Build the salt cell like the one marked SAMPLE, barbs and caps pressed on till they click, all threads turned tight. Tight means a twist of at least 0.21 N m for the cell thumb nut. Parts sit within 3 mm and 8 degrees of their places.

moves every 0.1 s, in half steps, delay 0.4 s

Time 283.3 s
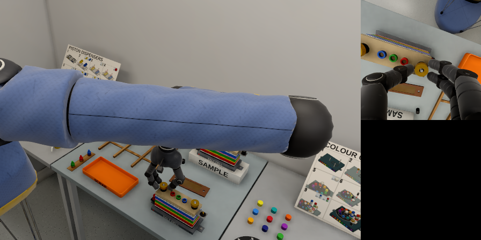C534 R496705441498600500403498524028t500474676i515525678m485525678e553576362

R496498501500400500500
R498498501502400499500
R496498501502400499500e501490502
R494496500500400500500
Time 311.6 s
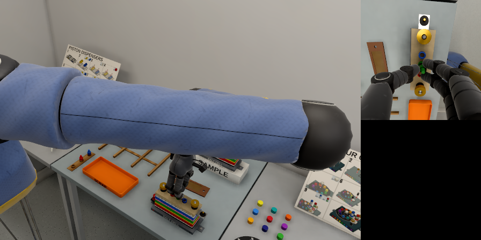C534 R510702433498600497444497417003t500486677i515513679m485511678e553570348

hold
R498500501
R499502504
R499502502
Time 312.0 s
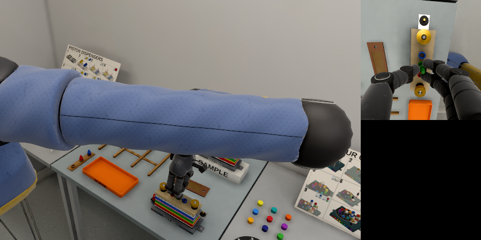C534 R510702432499600498444497417003t500486677i515513679m485511678e553570348

R498502501
R496502499
R496504499
R498504499
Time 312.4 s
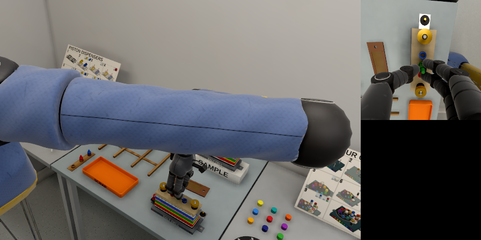C534 R510703433499600498444497417003t500486677i515513679m485511678e553570349

R498504499
hold
hold
hold
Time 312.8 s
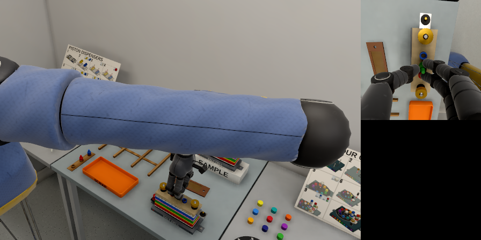C534 R510704433499600498444497417003t500486677i515513679m485511678e553571349

hold
Rt500502499i500498499m500500499
Rt500498499i500501499m500504500
Rt500496500i500504500m500506501
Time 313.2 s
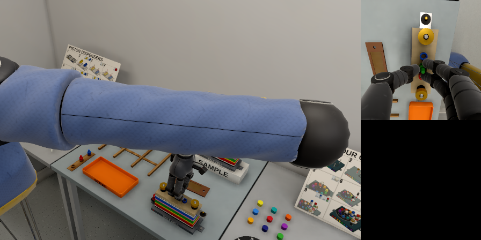C534 R510705433499600498444497417002t500486677i515513678m485511677e553571349

Rt500495500m500506501
Ri500504500m500505501
Rt500499500m500502500
Ri500501500
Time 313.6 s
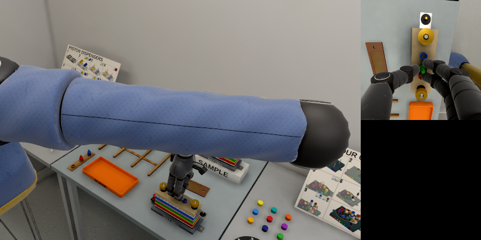C534 R510705433499600498444497417004t500486676i515513678m485511677e553571349

Rm500499500
Ri500499500
hold
hold
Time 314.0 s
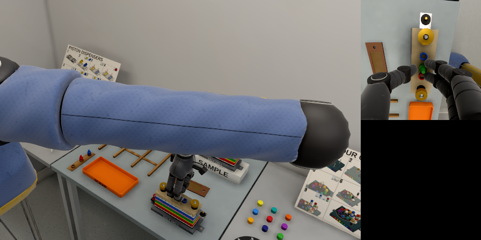C534 R510705433499600498444497417013t500481676i515517678m485517678e553571349

R496476501
R491456504t500496500i500504500m500504500
R466448520501502498500t500493500i500507500m500507500
R436454539500504500500e502478561
R413468553498508499500
R405484560498512501500
R403496559498514501500e493506612
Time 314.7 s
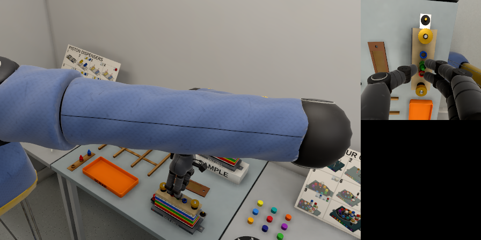C534 R510701433499600498444497417013t500481676i515517678m485517678e553570348

R403498559499516502500e489502611
R402500557499518502500e482506615
R402502559499518502500e478510614
R402510557499518502500e470520614
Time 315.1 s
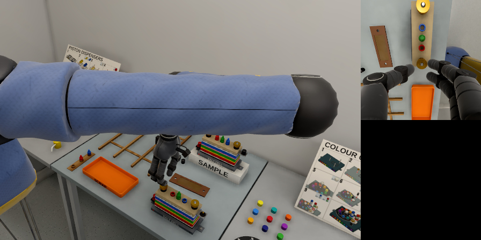C534 R494695444499600497439497421026t500475676i515523678m485523678e553567368

R403508561499518502500e467522609
R403512559499518502500e463524608
R404514557499518502500e459526601
R403516559499520502500e453528599
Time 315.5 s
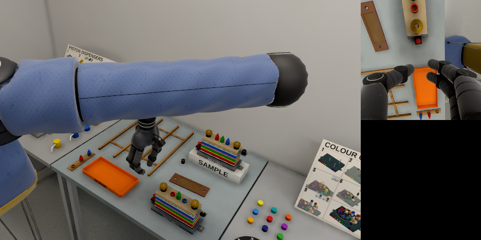C534 R474695456498600497430496429026t500475676i515524678m485524678e549568395

R406518558499520502500e450530592
R408520556502518501500e448534586
R404522557501516502500e442538584
R404524557501516502500e439536581
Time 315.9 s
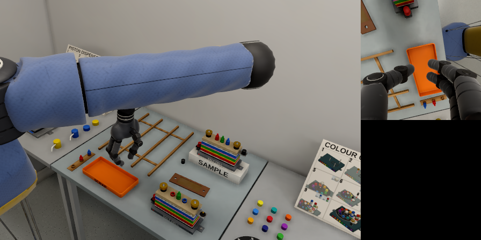C534 R454698470497600496421495439026t500475676i515524678m485524678e540572421

R408526556500516500500e436538578
R408530556500514500500e435542572
R411536555501512502500e433542565
R416542550501508502500
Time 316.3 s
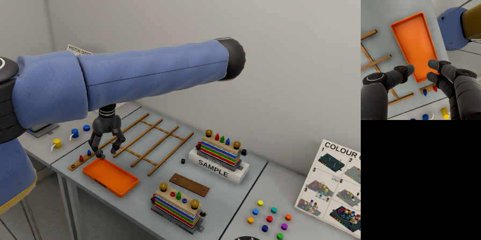C534 R434703482495600496413494451026t500475676i515524678m485524678e527579442

R428544543502504501500
R449542530
R471536517
R488520505
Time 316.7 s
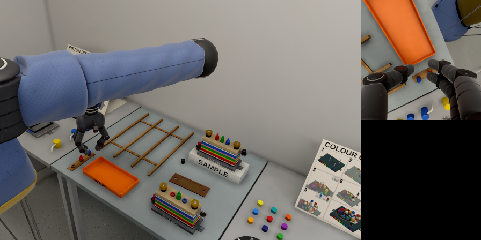C534 R415710495494600496408493461026t500475676i515524678m485524678e512587459

hold
R498498499
hold
R496500499
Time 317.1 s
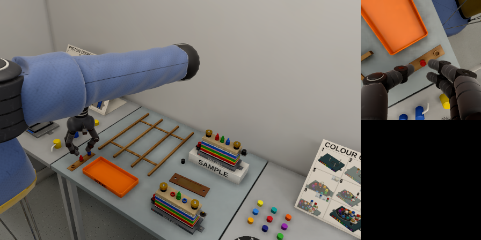C534 R404719502494600496408493462026t500475676i515524678m485524678e501595467

R496510499
R496522499
R496530499
R496530499
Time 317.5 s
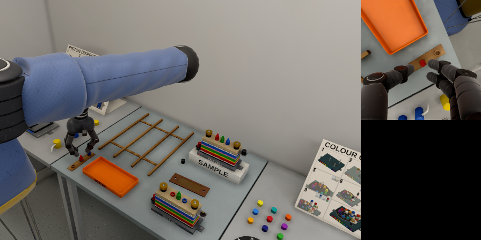C534 R404720502494600497408493462026t500475676i515524678m485524678e501596467

R497526497
R498518499e498508499
R498508499
hold
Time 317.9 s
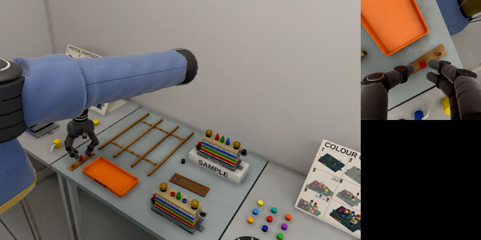C534 R403725502494600497408493462026t500475676i515524678m485524678e500599467

hold
Rt500505500i500495500m500495500
hold
Ri500495500m500495500
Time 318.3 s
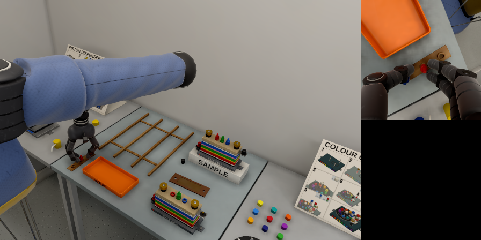C534 R404729502494600497408493462026t500475676i515524678m485524678e500601467

Ri500498500m500498500
Rt500504499i500497499m500497499
R498500499t500501500i500499500m500499500
Rt500503499i500497499m500497499
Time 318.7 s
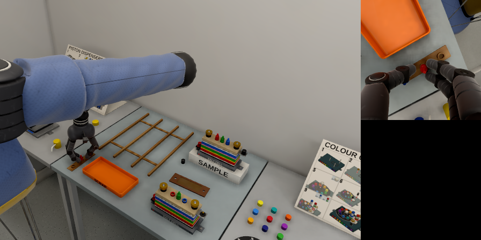C534 R404729502494600497408493462018t500479676i515520678m485520678e500601467

Rt500503500i500496500m500496500
Ri500496500
Rt500503501i500496501m500496501
Rt500503500i500496500m500496500
Rt500504500i500499500m500495500
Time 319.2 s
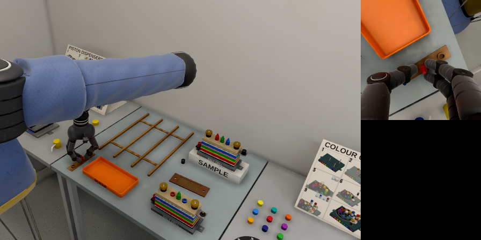C534 R404729502494600497408493462013t500482676i515517678m485517678e500601467

Rt500501500i500499500m500499500
Rt500503499i500496499m500498499
R496494499t500502499
R496486499t500503499m500497499
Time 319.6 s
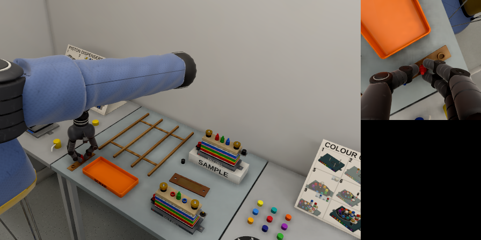C534 R404729502494600497408493462005t500485676i515513678m485513678e500601467

R496474499
R498466499
R498464499
R498470499
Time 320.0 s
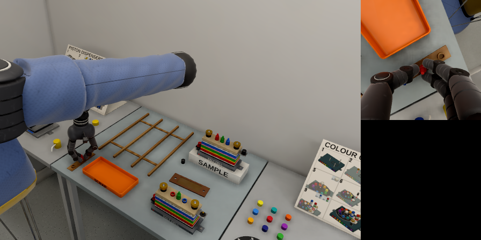C534 R404729502494600497408493462004t500486677i515512679m485512678e500601467

R498478499
hold
hold
Rt500504499
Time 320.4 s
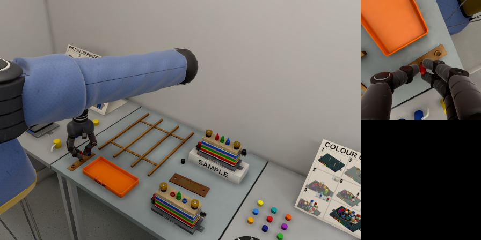C534 R403723502494600497408493462004t500486677i515512679m485512678e501597467

hold
R501490496
R508474492m500497499
R526458482i500496498
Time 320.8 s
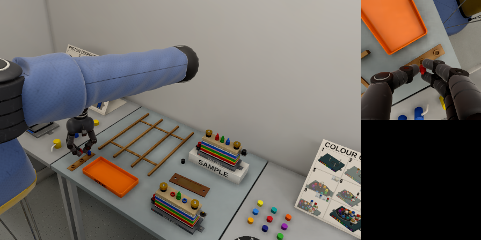C534 R404720502494600497408493462004t500486677i515512679m485512678e501596467

R546450469t500504498e549460463
R563452457501496498500e563452451
R576456450501494498500
R581460445501492498500
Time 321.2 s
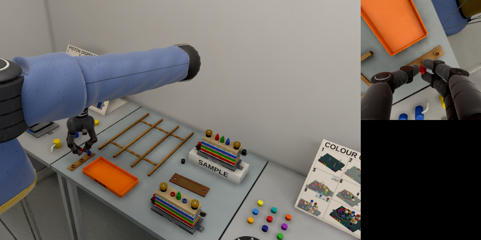C534 R405717501494600497408493462003t500486677i515512679m485512678e502594466

R581464445499492498500
R581468445499492496500
R581470445501490496500e563462418
R583472444501490496500
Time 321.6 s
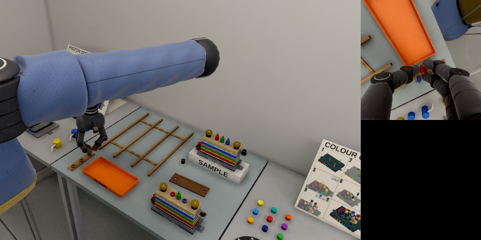C534 R420707491494600498409494459003t500486676i515512678m485512678e515585456

R586476442501490496500
R588478443501490496500
R588478443501490496500e556476393
R583480444501490496500e547472393
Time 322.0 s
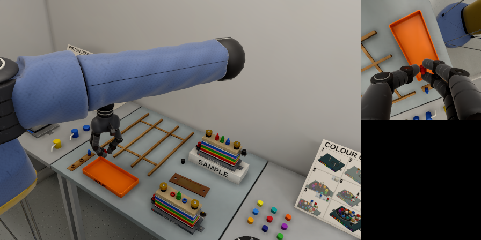C534 R438701479496600499412496453003t500486676i515512678m485512678e529578440

R583482446501490496500
R583486444501490496500
R588486443501492498500
R586490442501492498500e528490373
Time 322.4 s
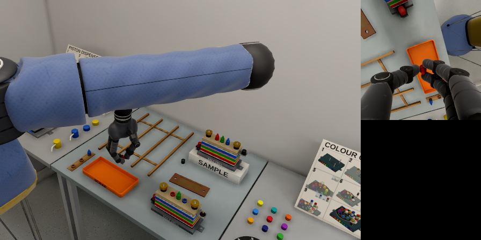C534 R457696467499600501415499447003t500486676i515512678m485512678e541572418

R588492441501492496500e522492371
R588496443501492496500e516500372
R586502442501492496500e511506366
R580512447e504508383
